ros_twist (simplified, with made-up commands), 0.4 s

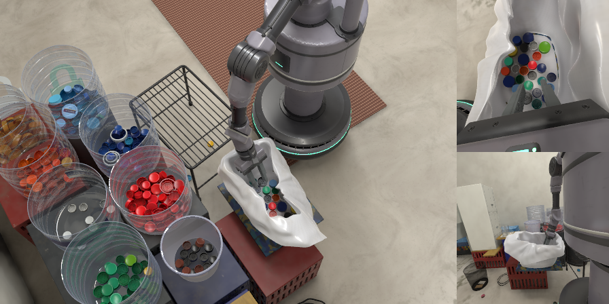R 394 238 386, -5 41 -91, 99 12 0, 36. Camera 875 903 2199, -22 -41 -89, -83 56 -5

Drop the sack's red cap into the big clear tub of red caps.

twist: {linear: {x: -0.002, y: 0.071, z: -0.115}, angular: {x: -0.01, y: -0.01, z: 0.01}}
gripper: {position: 0.036}
